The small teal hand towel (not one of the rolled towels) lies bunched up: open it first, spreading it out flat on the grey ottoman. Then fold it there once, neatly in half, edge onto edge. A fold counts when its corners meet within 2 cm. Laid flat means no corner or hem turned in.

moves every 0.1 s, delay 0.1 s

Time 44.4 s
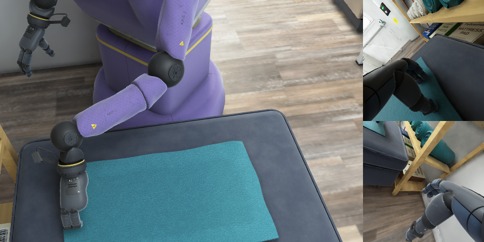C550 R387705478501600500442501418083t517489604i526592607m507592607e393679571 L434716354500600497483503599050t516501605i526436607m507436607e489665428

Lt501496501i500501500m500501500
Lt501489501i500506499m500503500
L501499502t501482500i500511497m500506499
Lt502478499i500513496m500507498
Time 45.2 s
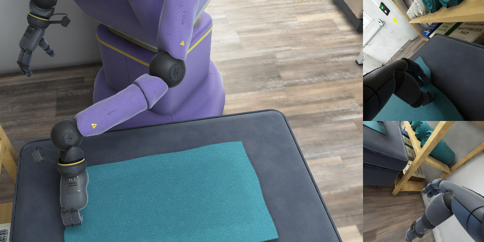C550 R387705478501600500442501418083t517489604i526592607m507592607e393679571 L434716355500600498483502599016t517480605i526448604m507448604e490665427

Lt500501502i500499503m500499503
Lt499501502i500500503m500500503
Lt500496501
L500498501t500507500i500487500m500487500
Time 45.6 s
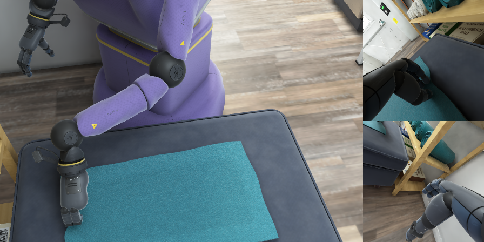C550 R387705478501600500442501418083t517489604i526592607m507592607e393679571 L434715354500600498483502599011t517476606i526449606m507449606e490665427

L501494501t500523499i500470499m500472499
L501489500t500530499i500460496m500461497
L501484500t500521499i500476498m500476498
L500481500t500509500i500492500m500492500
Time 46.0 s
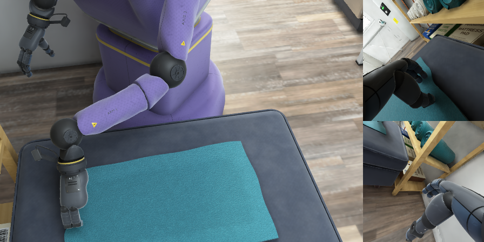C550 R387705478501600500442501418083t517489604i526592607m507592607e393679571 L434713354500600498483502599052t517493606i526425606m507425606e490664427

L500484500i500502501m500502501
L501488500
L501493500501500500500
hold
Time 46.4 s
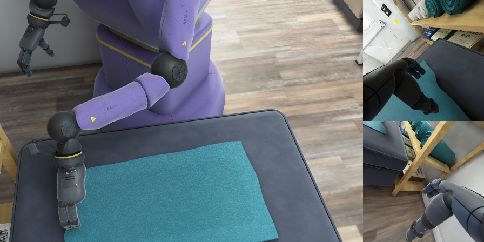C550 R387705478501600500442501418083t517489604i526592607m507592607e393678571 L434707354500600498483502599070t517502606i526417606m507417606e491664426

L500499501500500500500
L500499501
L500501500t500503500i500497501m500497501
L501507499
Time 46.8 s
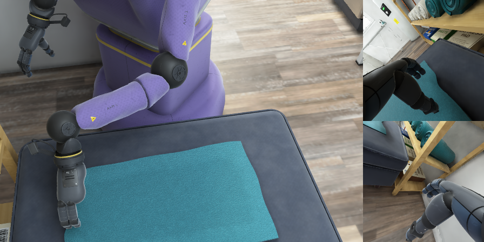C550 R387705478501600500442501418083t517489604i526592607m507592607e393678571 L434707354500600498483502599069t517502606i526417606m507417606e491664426

L502513498i500498500m500498500
L502517498
L502517499
L501513500
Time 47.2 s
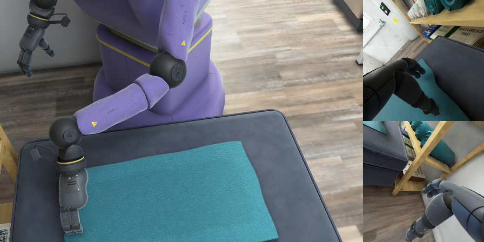C550 R387705478501600500442501418083t517489604i526592607m507592607e393678571 L435713353500600498483502599075t517505606i526415606m507415606e490664426

L501509501
hold
L501504502
hold
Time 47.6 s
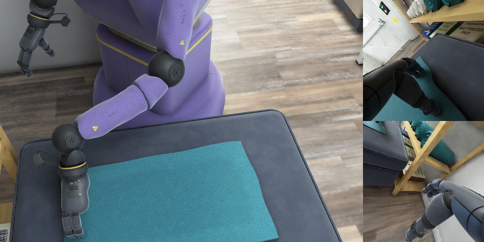C550 R388705478501600500442501418083t517489604i526592607m507592607e393678571 L435716352500600498483502599075t516506606i526415606m507415606e489664427

hold
Lt501495500i500506500m500506500
L501503502
hold
Li500506501m500506501
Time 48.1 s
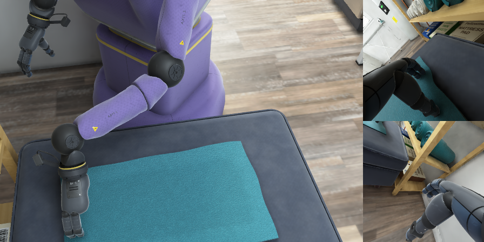C550 R387705478501600500442501418083t517489604i526592607m507592607e393679571 L435716352500600499483501599074t516506605i526418606m507418606e489664426

Lt501497501
Li500506500m500506500
hold
Li500505500m500505500
Li500505500m500505500
Li500505500m500505500
Li500505500m500505500
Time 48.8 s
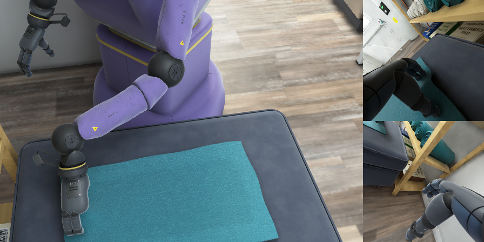C550 R387705478501600500442501418083t517489604i526592607m507592607e393679571 L435716352500600498483502599067t516507605i526424606m507424606e489664427

Li500505500m500505500
Li500505500m500505500
Li500505500m500505500
L501503503t501496501i500501500m500501500
Lt501488502i500505500m500503500
Lt501480502i500510498m500505499
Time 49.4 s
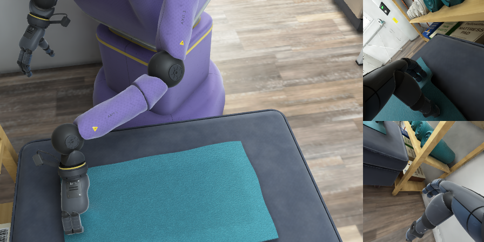C550 R387705478501600500442501418083t517489604i526592607m507592607e393679571 L435716352500600498483502599064t516507605i526428606m507428606e489664427

L501502503t501476502i500514498m500507499
Lt502478501m500506499
L502502501t502480499i500510498m500504500
Lt502482498i500508498m500502500
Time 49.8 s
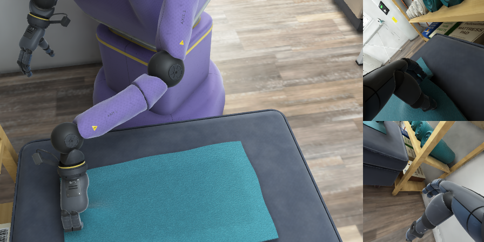C550 R387705478501600500442501418083t517489604i526592607m507592607e393678571 L434716353500600499483501599043t516495607i526437605m507437605e489664427

Lt502483498i500508498m500502500
L502501500t502482497i500512498m500506500
Lt502483497i500513498m500507500
Lt502484497i500512498m500507500
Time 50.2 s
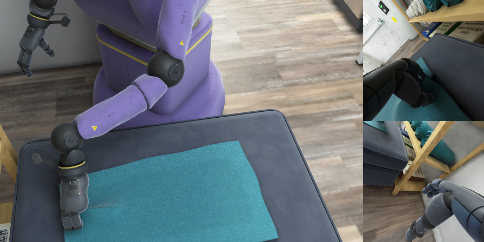C550 R387705478501600500442501418083t517489604i526592607m507592607e393679571 L435716353500600499483501599022t516482605i526444604m507444604e489664427

L502500500t501486497i500511497m500506500
L502499500t501489497i500510497m500505500
Lt501490497i500510497m500504500
L501498501t501490497i500510497m500505500
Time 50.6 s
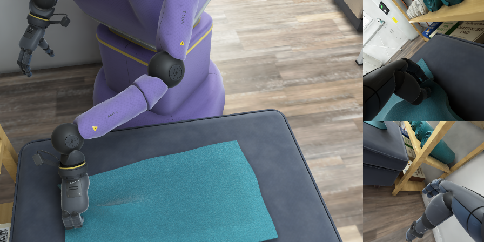C550 R387705478501600500442501418083t517489604i526592607m507592607e393679571 L435716353500600498483502599004t517471603i526452604m507452604e489664427

hold
Lt501489497i500511496m500505499
L500498502t501488496i500511495m500506498
Lt501487496i500512495
L500497501m500506498
L500492500m500506498
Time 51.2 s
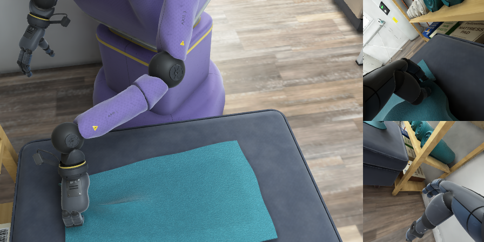C550 R387705478501600500442501418083t517489604i526592607m507592607e393678571 L435716353501600498483502599002t517472604i526454605m507454605e489664427

L500487500t501486496i500512495m500507498
L501478500498500500500
L502469500496500500500t501485495i500512494
L503460498493500499500t501484495i500513494m500507497e508497494
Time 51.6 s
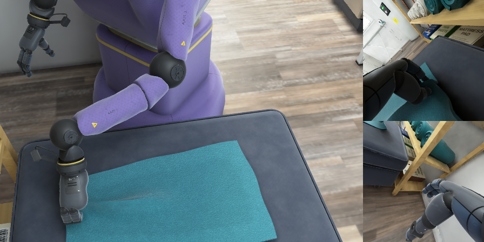C550 R387705478501600500442501418083t517489604i526592607m507592607e393678571 L435711353500600497483503599002t517472605i526455606m507455606e490664426

L504455497489500498500e509496493
L504453496485500497500m500508497e509497494
L504454497484500497500t501483494i500514493e507497495
L504463497486499497500
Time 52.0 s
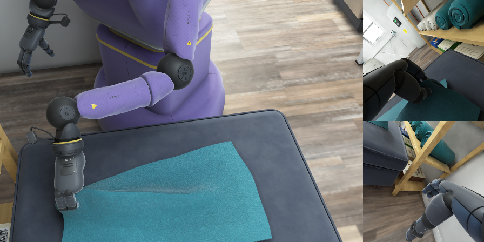C550 R387705478501600500442501418083t517489604i526592607m507592607e393679571 L436693351503598482484518597001t518472605i526455607m507455607e495663424

L503474498489500498500m500508496
L502487499494500499500
L501495500
hold
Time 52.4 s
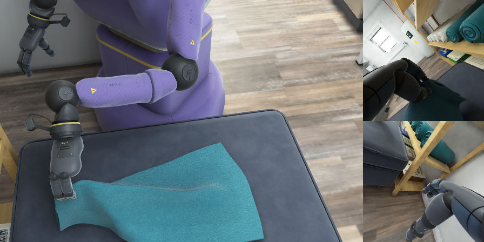C550 R387705478501600500442501418083t517489604i526592607m507592607e393679571 L438681349506594466484534593001t518472605i526456607m507455607e497663423

hold
hold
hold
L499499501
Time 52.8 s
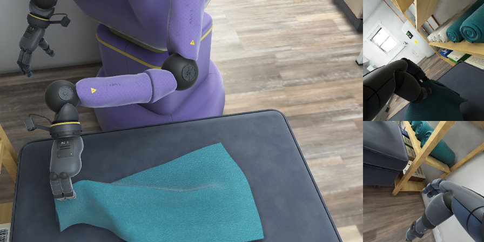C550 R387705478501600500442501418083t517489604i526592607m507592607e393679571 L438681349506594467484534593001t518472605i526456607m507455607e497663423

hold
hold
hold
hold
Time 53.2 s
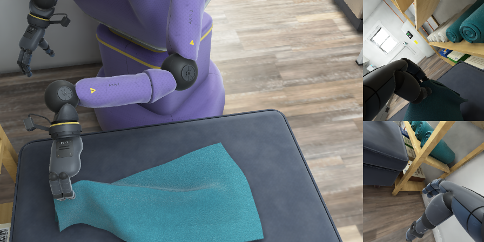C550 R387705478501600500442501418083t517489604i526592607m507592607e393679571 L437681349506594467484534593001t518472605i526456607m507455607e497663423

hold
L500504504
L499510509
L497515517
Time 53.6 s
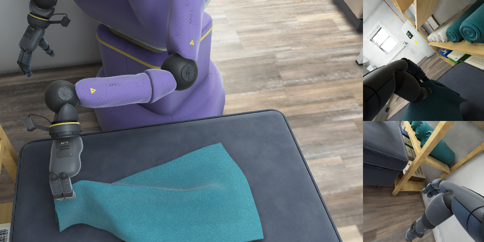C550 R387705478501600500442501418083t517489604i526592607m507592607e393679571 L437682350506594467484534593001t518472605i526456607m507455607e497663424

L496517524
L495513532
L494507536
L493505538
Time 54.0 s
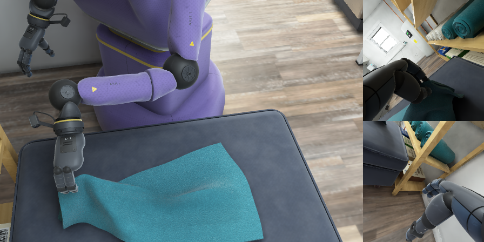C550 R387705478501600501442501418083t517489604i526592607m507592607e393679571 L436689359506594467484534593001t518472605i526456607m507455607e498667429

L494507538e500509514
L494511537
L494513536
L494516535
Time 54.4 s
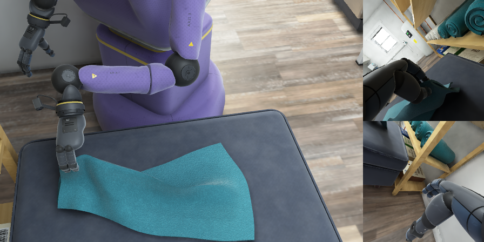C550 R387705478501600501442501418083t517489604i526592607m507592607e393679571 L433693375506594466484534593001t518472605i526456607m507455607e499672436

L494518534
L495521533
L495522531
L495523529
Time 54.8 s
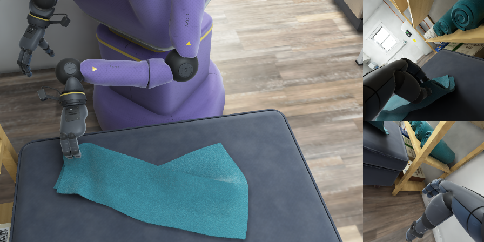C550 R387705478501600500442501418083t517489604i526592607m507592607e393679571 L430701390506594466484534593001t518472605i526456607m507455607e498676445

L495523527e497504513
L497519520t501482494
L498513513m500508496
L499506507
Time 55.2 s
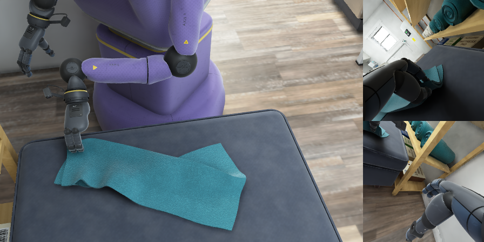C550 R387705478501600500442501418083t517489604i526592607m507592607e393678571 L428711401506594466484534593001t518472605i526456607m507456607e498678451

Li500514492m500509496
L500499501
hold
hold
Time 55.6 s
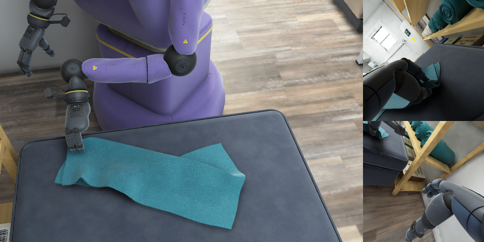C550 R387705478501600500442501418083t517489604i526592607m507592607e393678571 L428713402506594466484534593001t518473605i526456607m507456607e497679452

hold
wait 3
L501492496500502500500
L502484491500504500500
L504474483500507500500
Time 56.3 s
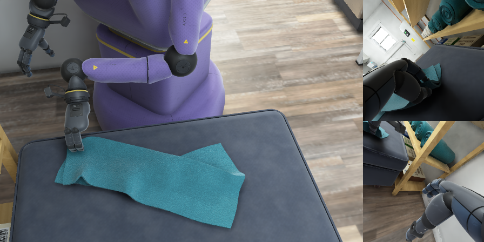C550 R387705478501600500442501418083t517489604i526592607m507592607e393678571 L428711401505594466486534593001t518472605i526456607m507456607e498678452

L504466477500510500500
L504463472499510500500
L505464470499507500500e509488473
L505467467500504500500
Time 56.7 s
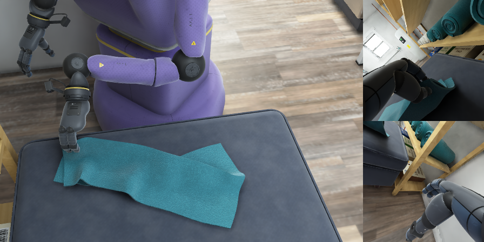C550 R387705478501600500442501418083t517489604i526592607m507592607e393678571 L430698391501594466498534594000t518472605i526456607m507456607e503676444

L505469465
L505473463
L506477460
L506483459
